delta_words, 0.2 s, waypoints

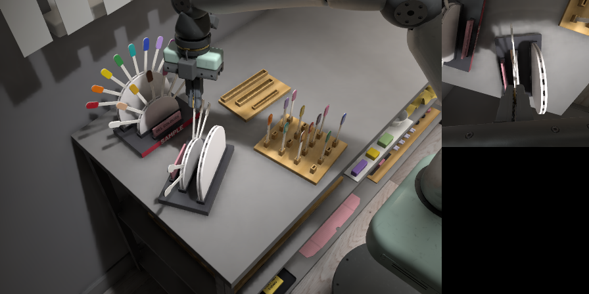R -82 601 648, -6 99 -16, 95 1 -31, 3. Camera 793, -3 76 65, 100 4 0

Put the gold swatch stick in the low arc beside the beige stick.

R down 5 near 2 close 3
